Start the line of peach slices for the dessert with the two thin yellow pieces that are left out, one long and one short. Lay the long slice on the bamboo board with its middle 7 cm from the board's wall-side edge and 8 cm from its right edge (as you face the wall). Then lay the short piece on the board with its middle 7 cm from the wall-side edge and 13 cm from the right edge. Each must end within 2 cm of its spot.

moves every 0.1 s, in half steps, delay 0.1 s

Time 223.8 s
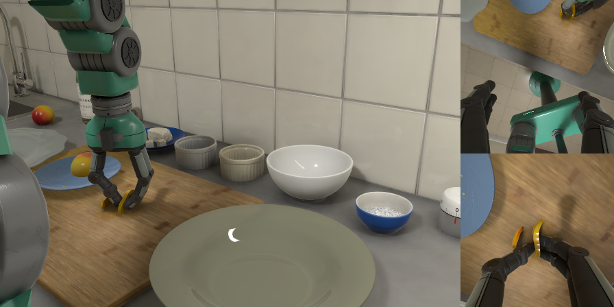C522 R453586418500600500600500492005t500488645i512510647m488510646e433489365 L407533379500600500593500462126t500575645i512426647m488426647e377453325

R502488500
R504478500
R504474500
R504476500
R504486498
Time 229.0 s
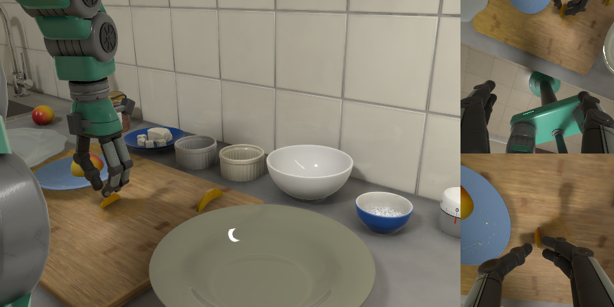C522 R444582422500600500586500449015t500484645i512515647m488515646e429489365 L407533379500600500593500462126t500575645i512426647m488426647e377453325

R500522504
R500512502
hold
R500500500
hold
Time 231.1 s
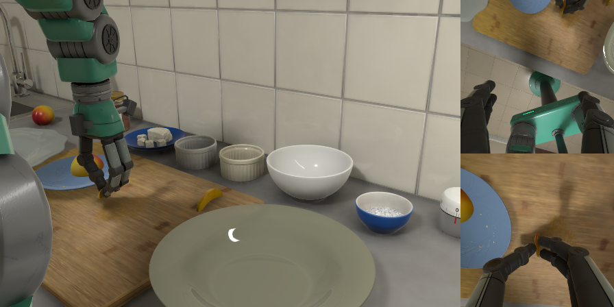C522 R444582423500600500586500449003t500490645i512509646m488511646e429490365 L406533379500600500593500462126t500575645i512426647m488426647e377453325

hold
R512500503
R528498507
R548498510
R565496513
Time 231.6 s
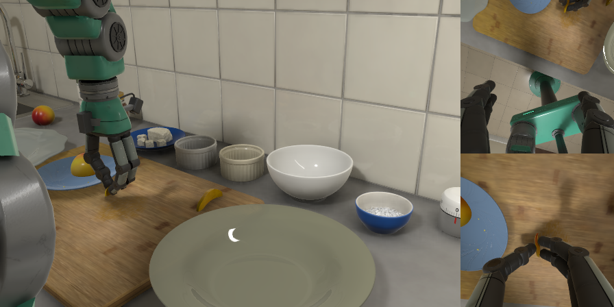C522 R448581424500600500586500449003t500490645i512509646m488511646e431490366 L407533379500600500593500462126t500575645i512426647m488426647e377453325

R577496517
R585498518
R587498518
R581500516
R563512513
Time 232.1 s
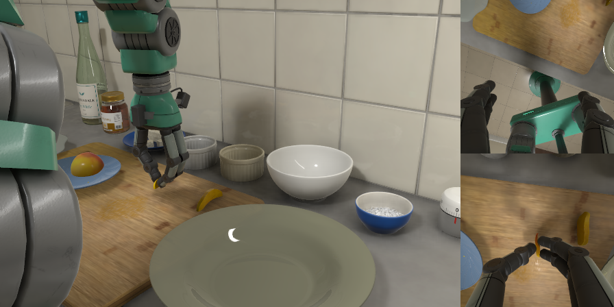C522 R469581428500600500586500449003t500490645i512509646m488511646e447489372 L407533379500600500593500462126t500575645i512426647m488426647e377453325

R540528508
R520530503
R506524500
R500514498
hold
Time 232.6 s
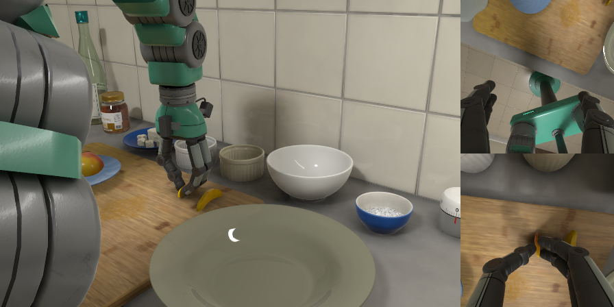C522 R476586430500600500586500449003t500490645i512509646m488511646e455491375 L407533379500600500593500462126t500575645i512426647m488426647e377453325

hold
hold
hold
Rt500499500i500501500m500501500
Rt500496500i500504500m500503500
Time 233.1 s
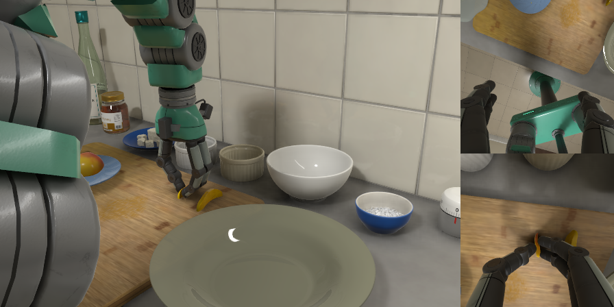C522 R476587429500600500586500449003t500490645i512509646m488511646e455492375 L407533379500600500593500462126t500575645i512426647m488426647e377453325

Rt500494501i500506501m500504501
Rt500494501
Rm500503500
R500498500
R500486500
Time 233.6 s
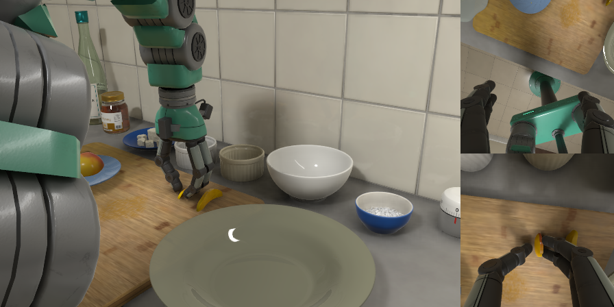C522 R476587429500600500586500449014t500484645i512515647m488515647e455492375 L407533379500600500593500462126t500575645i512426647m488426647e377453325

R500470500
R500454498
R498440494
R489430488
R481426481
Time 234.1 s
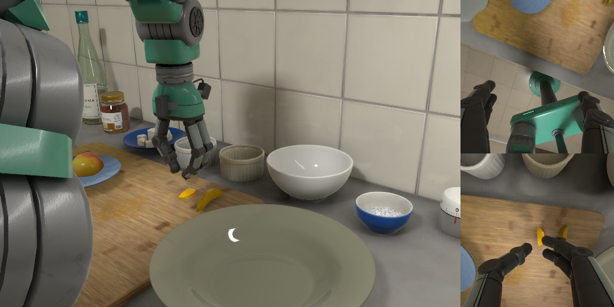C522 R476576429500600501586500449015t500483646i512515647m488516646e455487373 L407533379500600500593500462126t500575645i512426647m488426647e377453325

R477430475
R479438477
R485454483e487482481
R489472488
R494486494
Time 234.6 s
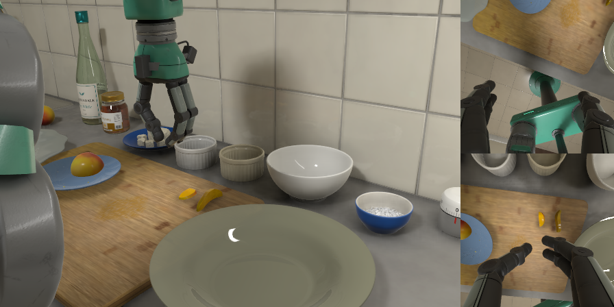C522 R471560423500600501586500449015t500483646i512515647m488516646e450478365 L407533379500600500593500462126t500575645i512426647m488426647e377453325

hold
hold
hold
hold
hold
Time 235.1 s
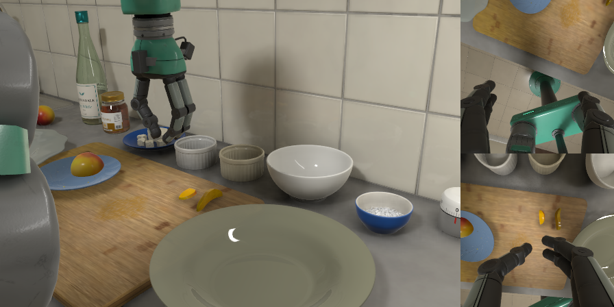C522 R471559423500600500586500449015t500483646i512515647m488516646e450477364 L406533379500600500593500462126t500575645i512426647m488426647e377453325

hold
hold
hold
hold
hold
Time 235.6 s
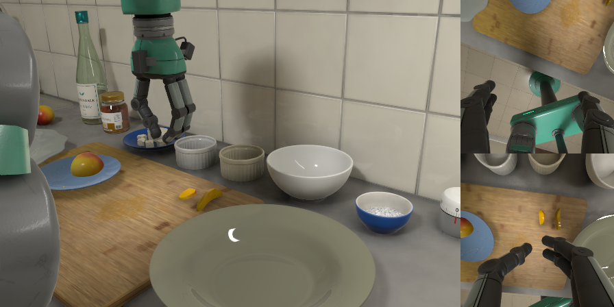C522 R471559423500600500586500449015t500483646i512515647m488516646e450477364 L406533379500600500593500462126t500575645i512426647m488426647e377453325

done
